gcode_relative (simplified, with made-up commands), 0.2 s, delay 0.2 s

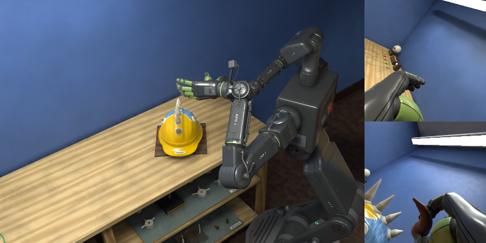R 526 -79 250, 83 31 -47, 31 45 84, 25, tips 15 26 125, 24 65 125, 7 67 126, -10 43 56, -22 42 51. L 378 301 587, 82 -55 -16, -56 -83 -3, 96, tips 15 12 123, 21 -106 124, 4 -106 125, -13 -107 122, -28 -104 102. Base. Camera -360 1430 1422, 46 -64 -61, -85 -53 -8

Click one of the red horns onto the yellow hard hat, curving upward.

T1 G91 G1 X3.0 Y8.5 Z-1.5 A6.9 B3.4 C-1.9 S10.7
